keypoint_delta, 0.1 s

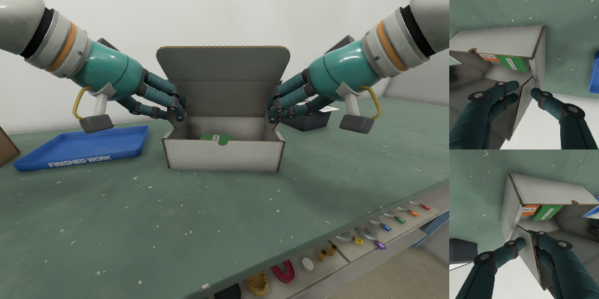R 108 87 293, -43 64 64, -90 -28 -32, 0, tips 0 -6 144, 12 9 147, -12 8 147. L -108 86 298, 42 63 66, -91 27 31, 19, tips 0 19 145, 12 -16 147, -12 -17 147. Base. Head 0 30. Camera 1061, 0 50 87, 100 0 0

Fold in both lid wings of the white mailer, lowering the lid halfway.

R501502500499500500499500500t500516492i500480490m500482491 L495494499512500494503502495t500499500i500500500m500500500 B500500500
